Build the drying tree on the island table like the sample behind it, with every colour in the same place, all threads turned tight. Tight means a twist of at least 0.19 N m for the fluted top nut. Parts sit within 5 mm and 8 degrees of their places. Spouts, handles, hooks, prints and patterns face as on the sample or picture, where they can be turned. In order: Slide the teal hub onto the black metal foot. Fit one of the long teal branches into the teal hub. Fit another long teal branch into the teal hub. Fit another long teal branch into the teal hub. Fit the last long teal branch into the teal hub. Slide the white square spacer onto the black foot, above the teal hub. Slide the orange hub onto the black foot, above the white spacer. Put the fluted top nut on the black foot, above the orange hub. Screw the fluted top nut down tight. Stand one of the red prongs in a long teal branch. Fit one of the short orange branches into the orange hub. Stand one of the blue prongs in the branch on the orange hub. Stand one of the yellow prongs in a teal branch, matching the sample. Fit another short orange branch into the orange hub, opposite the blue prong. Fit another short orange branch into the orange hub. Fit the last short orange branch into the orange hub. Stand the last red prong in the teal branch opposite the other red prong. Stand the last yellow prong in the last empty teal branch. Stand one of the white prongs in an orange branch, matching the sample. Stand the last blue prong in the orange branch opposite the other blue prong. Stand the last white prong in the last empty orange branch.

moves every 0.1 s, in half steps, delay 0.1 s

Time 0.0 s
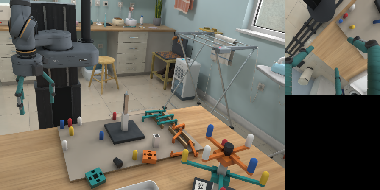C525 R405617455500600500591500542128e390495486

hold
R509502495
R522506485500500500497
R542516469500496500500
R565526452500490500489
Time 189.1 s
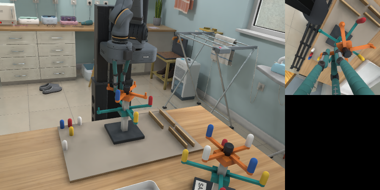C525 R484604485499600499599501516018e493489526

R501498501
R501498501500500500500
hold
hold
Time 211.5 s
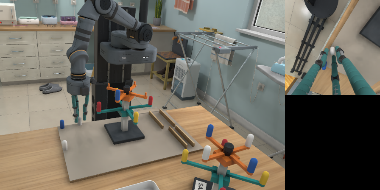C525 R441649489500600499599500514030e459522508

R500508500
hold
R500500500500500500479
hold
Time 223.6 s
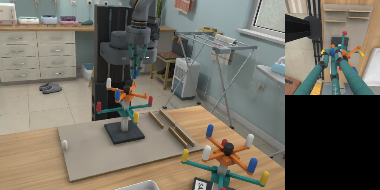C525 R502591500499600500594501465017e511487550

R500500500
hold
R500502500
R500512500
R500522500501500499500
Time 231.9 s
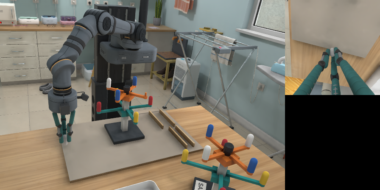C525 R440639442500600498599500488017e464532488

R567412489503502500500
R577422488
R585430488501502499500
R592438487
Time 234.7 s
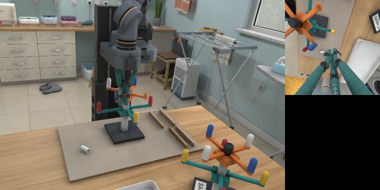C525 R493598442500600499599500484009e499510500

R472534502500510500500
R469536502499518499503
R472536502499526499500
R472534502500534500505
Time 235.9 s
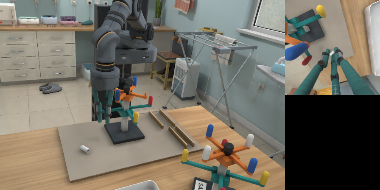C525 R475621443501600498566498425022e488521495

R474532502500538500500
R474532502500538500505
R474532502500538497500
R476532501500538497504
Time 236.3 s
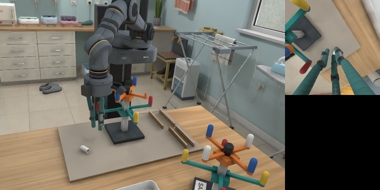C525 R470628444502600498542497409027e484526494

R473532501500538500500
R474534502500538500500
R476532501499538499500
R476532501500536497504
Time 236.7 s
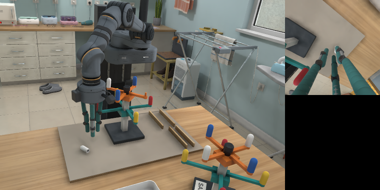C525 R465634444502600498517497401029e481530492

R472538502501532499500
R470542501500524500500e480538494
R473542501500516500500e482536495
R479536501500508500500e485530495
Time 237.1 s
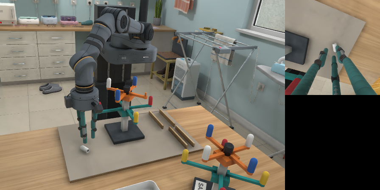C525 R458644444503600498492498400033e475539491

R487522501499504501500
R496508501
hold
hold
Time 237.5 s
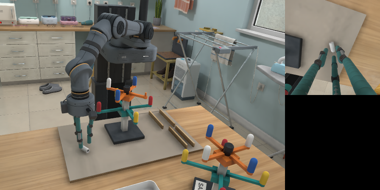C525 R456648444503600497488498401033e474541491

R500512497499500499500
R497524497
R497528497
R500526497
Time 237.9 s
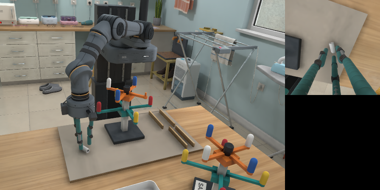C525 R455650444504600497488497401033e474543490

R501516499
hold
hold
R499498501500500500480
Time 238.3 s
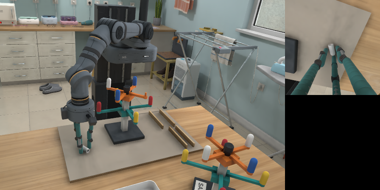C525 R456654444504600497489497401033e473546489

R500500500
hold
hold
hold
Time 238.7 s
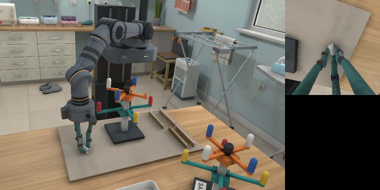C525 R456654444504600497489497401023e473546489

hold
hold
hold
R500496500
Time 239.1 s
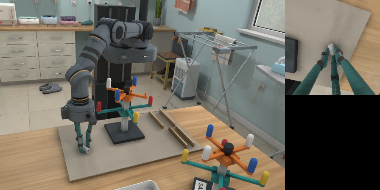C525 R456654444504600497489497401022e473546489

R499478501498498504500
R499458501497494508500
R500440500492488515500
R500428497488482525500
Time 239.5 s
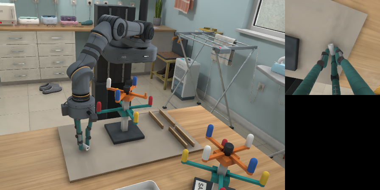C525 R455647444499600494492494400022e477538493

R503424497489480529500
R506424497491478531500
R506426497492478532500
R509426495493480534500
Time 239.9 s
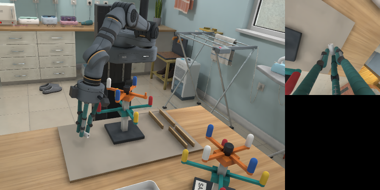C525 R456631443480597483510485402024e490526503

R514424495493482534500
R520426495493482534500
R529426492495482535500
R537428493498482535500
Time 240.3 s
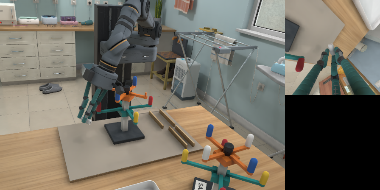C525 R459616442463589475526484405022e500521510

R548434490498484535500
R558442489499484537500
R570454487499484537500
R577466488499486537500
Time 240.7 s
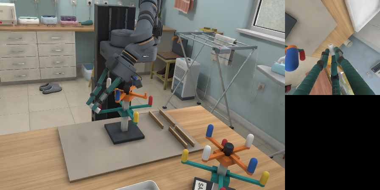C525 R471601440443575466544492410022e518519518

R579476491500488538500
R582480494500488538500
R582484502500488538500
R582484514502488537500
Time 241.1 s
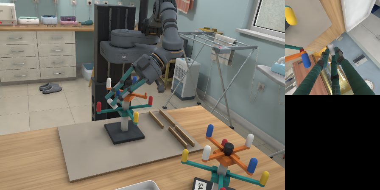C525 R488595439428557459553506415022e534526520

R574484526503490538500
R565486537503492538500
R555488550505494537500
R545488562506496538500e550536530
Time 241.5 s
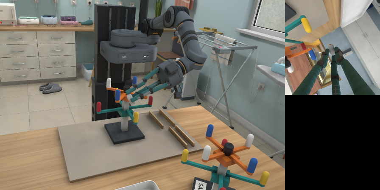C525 R504592445418535454555522419022e547533525

R538490569506496538500
R529492572504498540500
R525494573504500540500
R526496572505502537500
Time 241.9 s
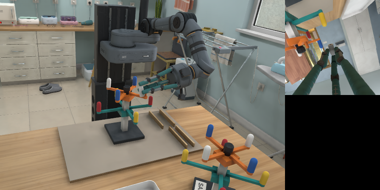C525 R511590459413516452550538422022e554538530

R522502561505502526500
R516506546
R505504526501502504500
hold
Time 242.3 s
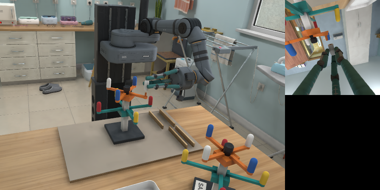C525 R517590472412500453541549423022e561543536

R499502499
hold
hold
hold
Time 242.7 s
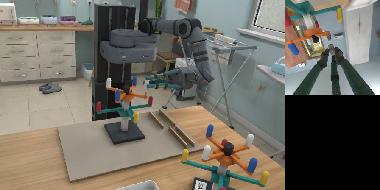C525 R517590473412499453540550423022e561543535

R500512503497500497500
R500522503494500497500
R501522501
R501518499500500500500
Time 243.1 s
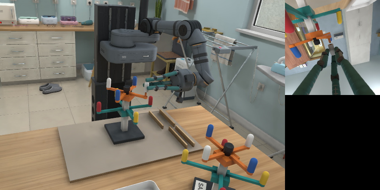C525 R517593473412499453541547422022e561546535

R504514499504500507500
R506514497508500512500
R506518497507500513500
R503522497505500511500
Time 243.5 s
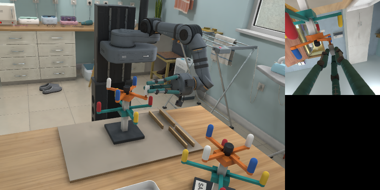C525 R518596473412495453538552424022e562550534

R501524499504500507500
R500524500
R497522500
R497516500
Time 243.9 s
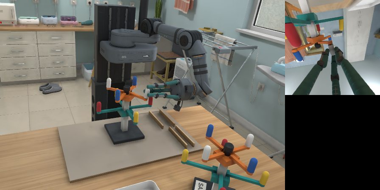C525 R518600472412491453535555424022e564556532

R496504501499500490500
R493496501496500479500
R491488503495500477500
R493486504494502479500
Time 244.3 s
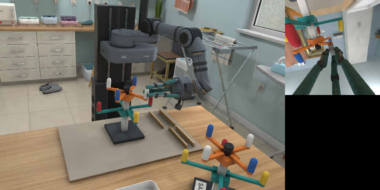C525 R517599473412499453541549423022e562551534

R494492503
hold
R500500500
hold
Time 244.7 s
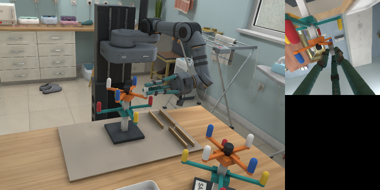C525 R516598473412503453543546422022e561548535

hold
R500500500500500500513
hold
hold
hold
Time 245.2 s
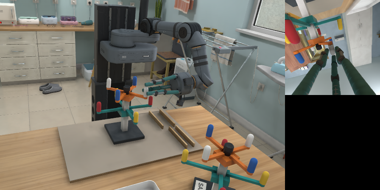C525 R516598473412503453543546422030e561548535

hold
hold
R507500504
R521498511
R532490514
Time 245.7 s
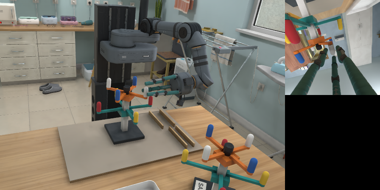C525 R517598474412503454543546422035e563548536

R536476515
R534454512
R527430505e504456521
R520418501
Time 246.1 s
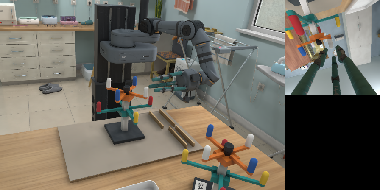C525 R524592476412503453543546422035e565544539

R517418501
R516432499
R511454498
R507474499
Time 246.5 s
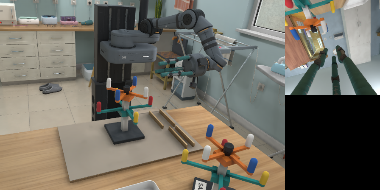C525 R529574476412504453543546422035e564531543

R503490500
R500498500
hold
hold
